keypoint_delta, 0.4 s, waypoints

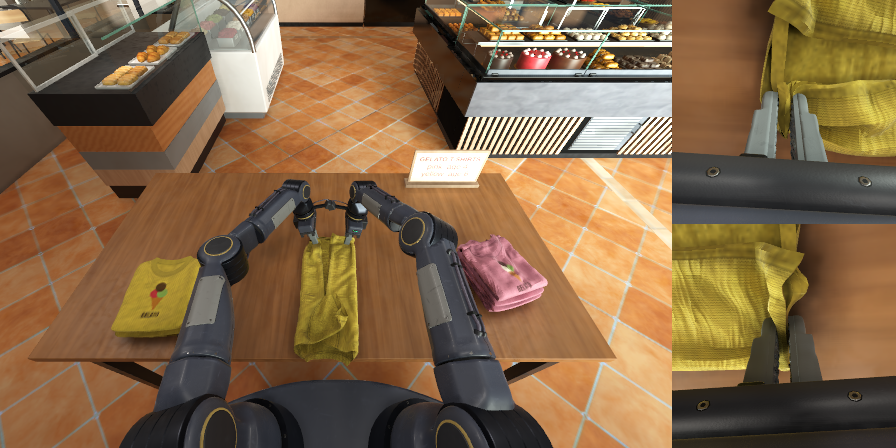R 40 777 605, -20 98 -6, 0 6 100, 7. L -76 776 606, 20 98 -7, 0 -7 -100, 9. Base. Head 0 49. Camera 1594, 0 75 66, 100 0 0

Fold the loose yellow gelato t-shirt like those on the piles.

R500502494500500504500499495 L499505493500500506500499494 B500500500 E501500
